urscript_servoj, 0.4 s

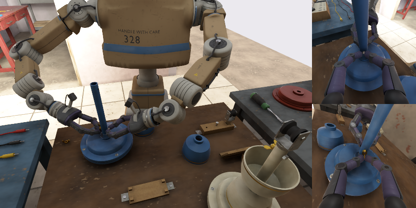R joints 37 57 -53 96 -28 25 117, 439 -179 806, 33 89 -32, 92 -24 30, 0, tips 0 -6 146, 0 8 146. L joints 79 -2 -100 45 -27 43 144, 448 -130 820, -18 -87 -45, -98 20 0, 3, tips 0 9 145, 0 -12 146. Torso joints 394. Base. Camera 889 9 1263, -79 3 -61, 4 100 1
servoj([0.6472, 0.9953, -0.9337, 1.6768, -0.4953, 0.4289, 2.0360]) # right
rq_move(255) # right
set_thumb([0.000, -0.006, 0.146]) # right
set_index([0.000, 0.008, 0.146]) # right
servoj([1.3774, -0.0380, -1.7369, 0.7896, -0.4739, 0.7542, 2.5158]) # left
rq_move(248) # left
set_thumb([0.000, 0.009, 0.145]) # left
set_index([0.000, -0.012, 0.146]) # left
set_torso([0.394])
set_base([0.000, 0.000, 0.0000])

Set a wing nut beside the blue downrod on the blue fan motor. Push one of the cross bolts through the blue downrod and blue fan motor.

servoj([0.7306, 0.9414, -0.9281, 1.5649, -0.6793, 0.5260, 2.2808]) # right
set_thumb([0.000, 0.010, 0.136]) # right
set_index([0.000, -0.016, 0.132]) # right
servoj([1.3767, -0.0405, -1.7374, 0.7875, -0.4732, 0.7545, 2.5157]) # left
rq_move(255) # left
set_thumb([0.000, -0.013, 0.134]) # left
set_index([0.000, 0.020, 0.127]) # left
set_base([0.000, 0.000, -0.0001])
